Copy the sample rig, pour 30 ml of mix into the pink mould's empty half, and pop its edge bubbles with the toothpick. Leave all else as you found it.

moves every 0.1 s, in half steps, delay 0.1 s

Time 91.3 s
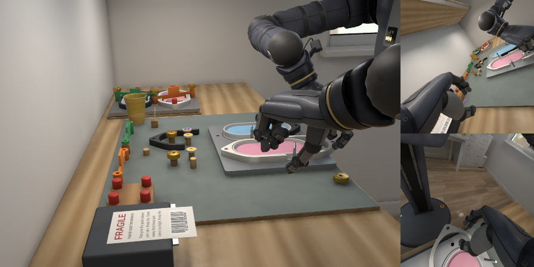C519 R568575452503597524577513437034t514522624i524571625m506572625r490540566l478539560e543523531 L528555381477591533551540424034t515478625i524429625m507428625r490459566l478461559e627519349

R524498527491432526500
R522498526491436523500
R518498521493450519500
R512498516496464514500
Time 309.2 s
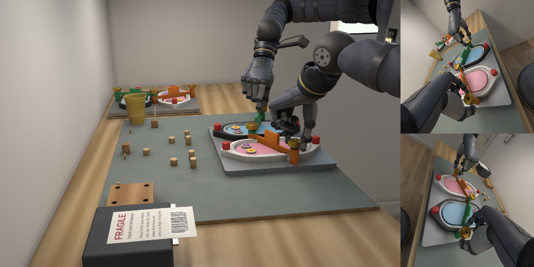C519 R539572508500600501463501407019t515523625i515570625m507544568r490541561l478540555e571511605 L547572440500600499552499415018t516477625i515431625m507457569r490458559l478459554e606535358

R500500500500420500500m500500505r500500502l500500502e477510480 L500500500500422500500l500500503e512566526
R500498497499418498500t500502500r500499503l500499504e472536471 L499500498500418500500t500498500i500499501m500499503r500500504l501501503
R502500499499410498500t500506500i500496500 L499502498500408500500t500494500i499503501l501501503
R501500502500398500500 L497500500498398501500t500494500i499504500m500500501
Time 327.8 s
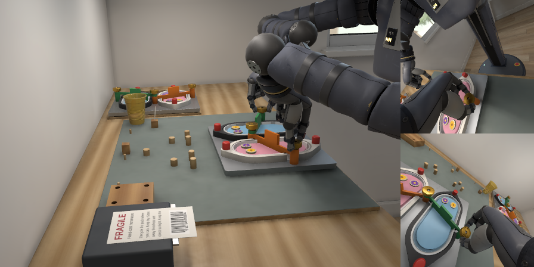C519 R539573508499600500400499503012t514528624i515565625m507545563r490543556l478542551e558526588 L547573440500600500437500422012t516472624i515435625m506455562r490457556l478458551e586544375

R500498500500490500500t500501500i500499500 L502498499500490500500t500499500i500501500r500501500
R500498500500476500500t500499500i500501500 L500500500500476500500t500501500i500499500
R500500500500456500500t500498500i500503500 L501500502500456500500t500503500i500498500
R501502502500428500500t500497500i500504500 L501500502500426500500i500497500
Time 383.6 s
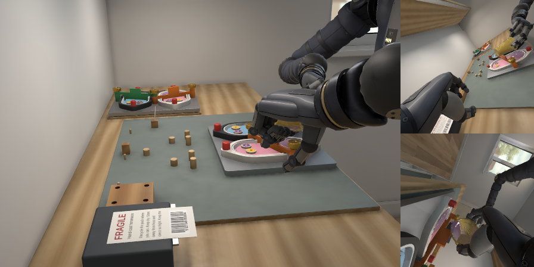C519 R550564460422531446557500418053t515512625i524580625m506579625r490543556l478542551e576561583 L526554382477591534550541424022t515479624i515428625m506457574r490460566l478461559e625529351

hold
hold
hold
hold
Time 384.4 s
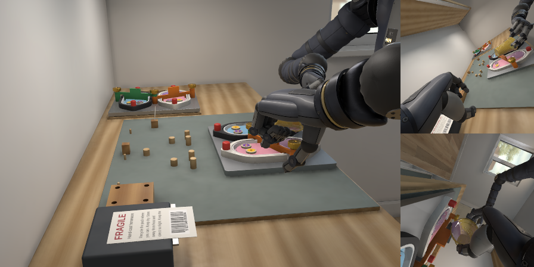C519 R550564460422531446557500418053t515512625i524580625m506579625r490543556l478542551e576561583 L526554382477591534550541424022t515479624i515428625m506457574r490460566l478461559e625529351

hold
hold
hold
hold
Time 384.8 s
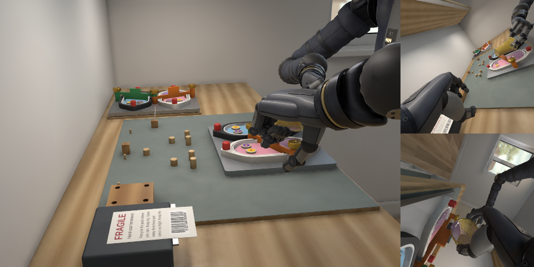C519 R550564460422531446557500418053t515512625i524580625m506579625r490543556l478542551e576561583 L526554382477591534550541424022t515479624i515428625m506457574r490460566l478461559e625529351

hold
hold
hold
hold
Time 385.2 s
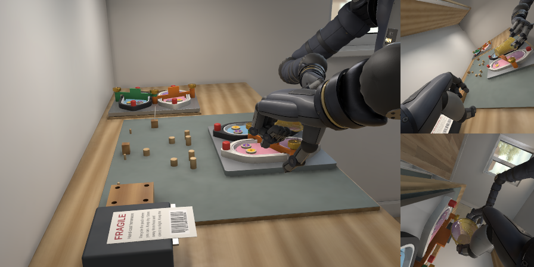C519 R550564460422531446557500418053t515512625i524580625m506579625r490543556l478542551e576561583 L526554382477591534550541424022t515479624i515428625m506457574r490460566l478461559e625529351

hold
hold
hold
hold
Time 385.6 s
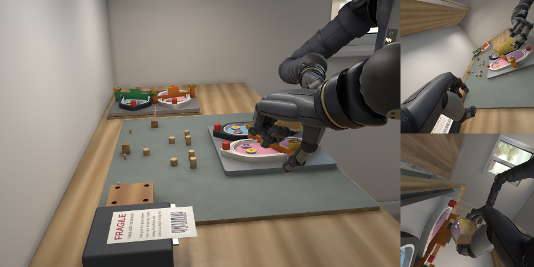C519 R550564460422531446557500418053t515512625i524580625m506579625r490543556l478542551e576561583 L526554382477591534550541424022t515479624i515428625m506457574r490460566l478461559e625529351

R495496497506500489500
R492492494514500477500
R491490492519500473500
R491492492519500473500
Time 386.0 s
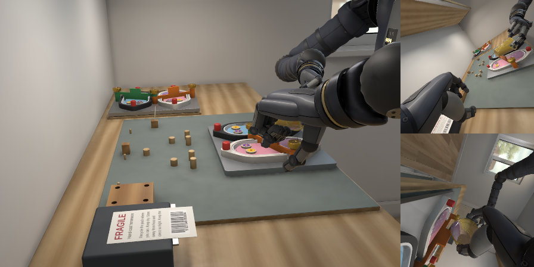C519 R549563459425540448557500418053t515512625i524580625m506579625r490543556l478542551e571558581 L526554382477591534550541424022t515479624i515428625m506457574r490460566l478461559e625529351

R491492492519500473500
R489492494519500473500
R489490494517500474500
R488490492517500474500
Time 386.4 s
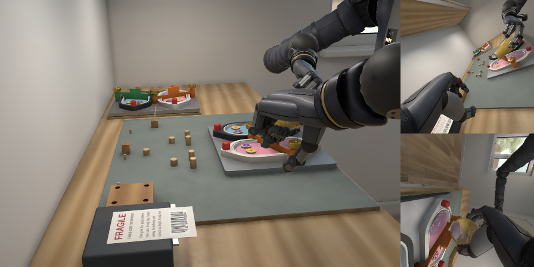C519 R548563458435561455557500418053t515512625i524580625m506579625r490543556l478542551e560549575 L526554382477591534550541424022t515479624i515428625m506457574r490460566l478461559e625529351

R488490492518500472500
R489490494518500472500
R489490494519500473500
R489492491517500474500t501511498i500495500
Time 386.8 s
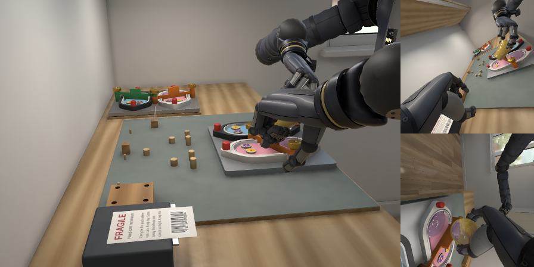C519 R546561457449578464557499418053t515512625i524580625m506579625r490543556l478542551e553541569 L526554382477591534550541424022t515479624i515428625m506457574r490460566l478461559e625529351

R491492492516500476500
R490494495514500480500
R495496497508500488500
hold
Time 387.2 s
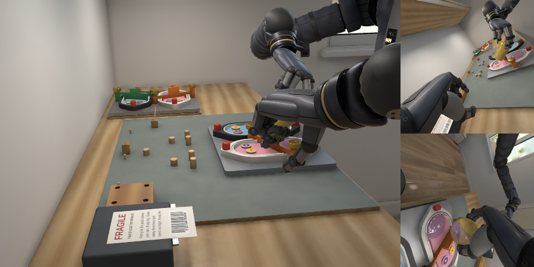C519 R544560456464590475557499418053t515512624i524581625m506579625r490543556l478542551e548535562 L526554382477591534550541424022t515479624i515428625m506457574r490460566l478461559e625529351

hold
hold
hold
hold
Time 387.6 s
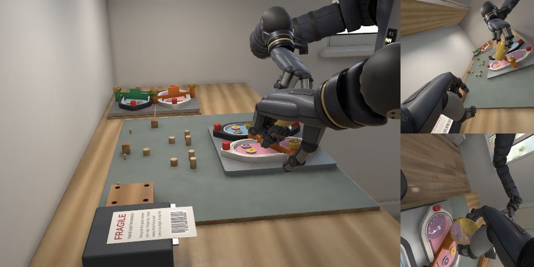C519 R544560455466591475557499418053t515512624i524581625m506579625r490543556l478542551e548535562 L526554382477591534550541424022t515479624i515428625m506457574r490460566l478461559e625529351

hold
hold
hold
hold
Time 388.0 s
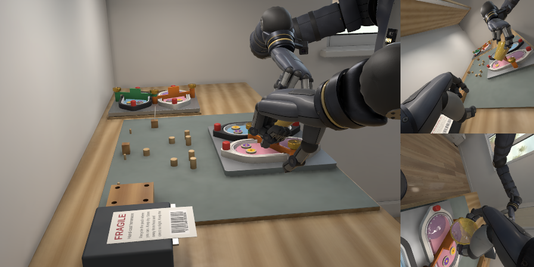C519 R544560455466591475556499417053t515512624i524581625m506579625r490543556l478542551e548535562 L526554382477591534550541424022t515479624i515428625m506457574r490460566l478461559e625529351

hold
R495494497511500485500
R488490492522500470500
R487488491522500468500
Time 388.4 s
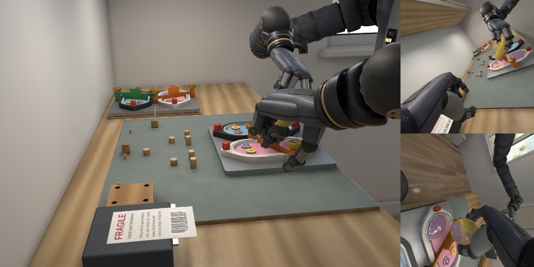C519 R544560455470593478556499417053t515512624i524581625m506579625r490543556l478542551e547534560 L526554382477591534550541424022t515479624i515428625m506457574r490460566l478461559e625529351

R489490491519500470500
R492490494519500473500
R492490497517500474500
R495490497516500476500
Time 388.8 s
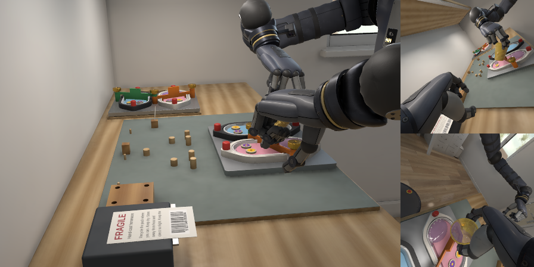C519 R542558454492599493556499417053t515512624i524581625m506579625r490543556l478542551e544530550 L526554382477591534550541424022t515479624i515428625m506457574r490460566l478461559e625529351

R493490495517500477500e494480466
R493492495517500477500e494478463
R495492497516500476500
R495492497517500474500
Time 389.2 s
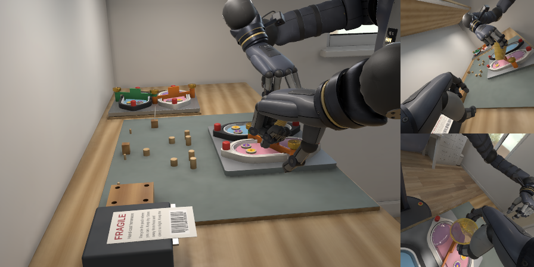C519 R541556454510599506556499417053t515512624i524581625m506579625r490543556l478542551e543526542 L526554382477591534550541424022t515479624i515428625m506457574r490460566l478461559e625529351

R492492497519500473500
R490492498522500468500
R484490503524502463500
R470490518518516469500t502510500i498494500m500495499
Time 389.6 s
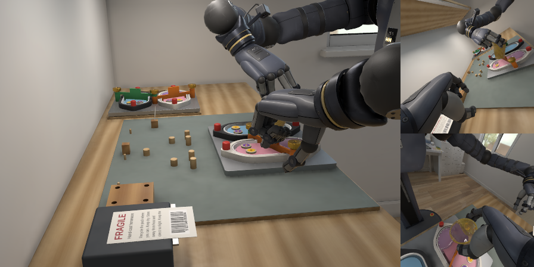C519 R540554454531593519556499417053t515512624i524581625m506579625r490543556l478542551e543524532 L526554382477591534550541424022t515479624i515428625m506457574r490460566l478461559e625529351

R455492534509532479500
R439494552503544485500
R429494564500550487500
R424494568500554487500e499508585
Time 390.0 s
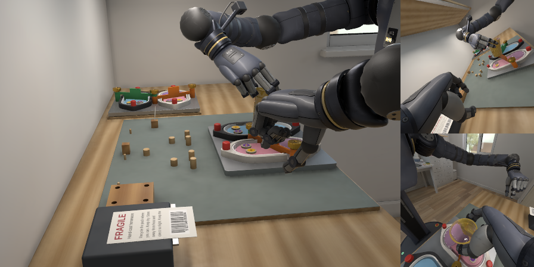C519 R532552460552584518537496407053t516512624i523581626m506579625r490543556l478542551e543524534 L526554382477591534550541424022t515479624i515428625m506457574r490460566l478461559e625529351

R424496568500554487500e503504582
R426496567500554487500e506502577
R426496567500554487500
R427496568500554487500t499510499i500494499m500496499
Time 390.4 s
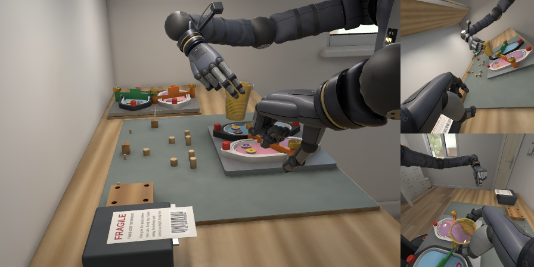C519 R516551474562578494497494400053t516512625i523581626m506579625r490543556l478542551e543525551 L526554382477591534550541424022t515479624i515428625m506457574r490460566l478461559e625529351

R427496568500554487500
R427496568498554489500
R428498567498554489500
R430498566501554489500
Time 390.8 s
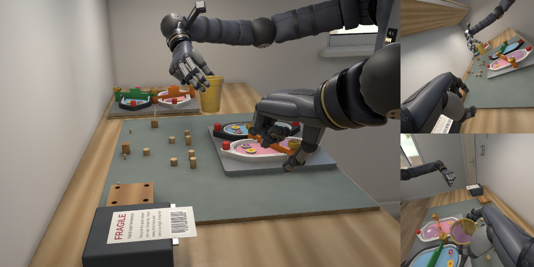C519 R498549489560571464453496412053t515512624i524580625m506579625r490543556l478542551e547527568 L526554382477591534550541424022t515479624i515428625m506457574r490460566l478461559e625529351

R433500563499554490500
R439504558498554494500e524500556
R445506556499556498500
R446506554497556500500
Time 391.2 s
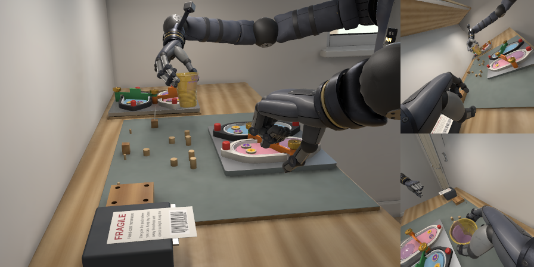C519 R485550500548567444425499434053t515512624i524580625m506579625r490543556l478542551e551527576 L526554382477591534550541424022t515479624i515428625m506457574r490460566l478461559e625529351

R445510553497556500500
R447512551498556501500
R447510551498556501500
R447510551497556500500
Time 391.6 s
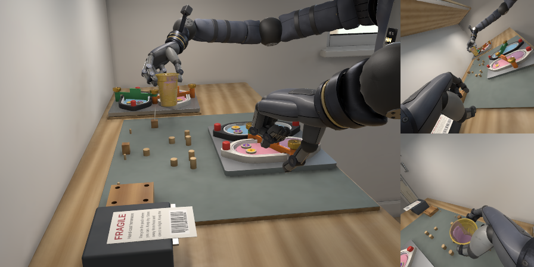C519 R472551511521567428404499471053t515512624i524580625m506579625r490543556l478542551e557528587 L526554382477591534550541424022t515479624i515428625m506457574r490460566l478461559e625529351

R447510549499556498500e510476523
R447510549499556498500e504470517
R446510547497556500500
R450514543497556500500
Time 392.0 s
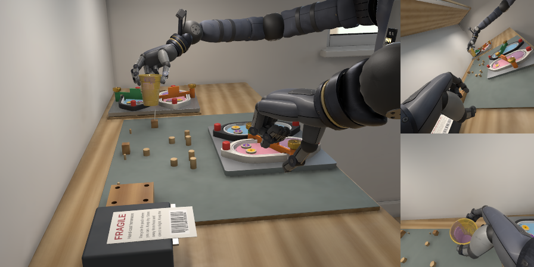C519 R459554522490566425401499512053t515512624i524580625m506579625r490543556l478542551e560524592 L526554382477591534550541424022t515479624i515428625m506457574r490460566l478461559e625529351

R455516539497554500500
R467528529497538500500
R476544518500520500500
R488550510500508500500
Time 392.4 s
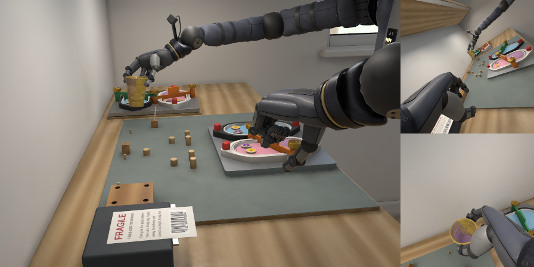C519 R449558531465564432411499545053t515512624i524580625m506579625r490543556l478542551e559524590 L526554382477591534550541424022t515479624i515428625m506457574r490460566l478461559e625529351

R495544504
R500526500t502511499i499495500
R500508500
hold
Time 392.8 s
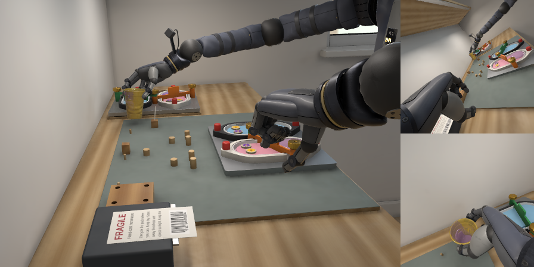C519 R447566532462564433413499548053t515512624i524580625m506579625r490543556l478542551e559529588 L526554382477591534550541424022t515479624i515428625m506457574r490460566l478461559e625529351

hold
hold
hold
R502504499507500496500
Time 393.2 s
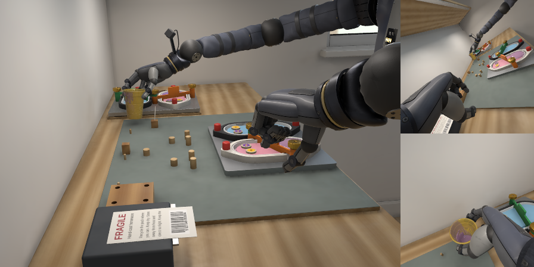C519 R447566532462564433413499549053t516512624i524581626m506579625r490543556l478542551e559529588 L526554382477591534550541424022t515479624i515428625m506457574r490460566l478461559e625529351

R503508500513500494500
R500510500515500493500t500510499
R500510500515500493500
R500512500
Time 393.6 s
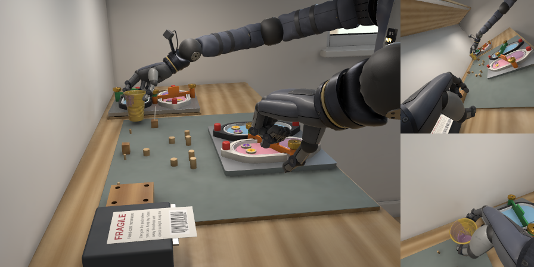C519 R447568532465570438413499548053t516512624i524581626m506579625r490543556l478542551e557528587 L526554382477591534550541424022t515479624i515428625m506457574r490460566l478461559e625529351

R501512502
R500508500
hold
hold
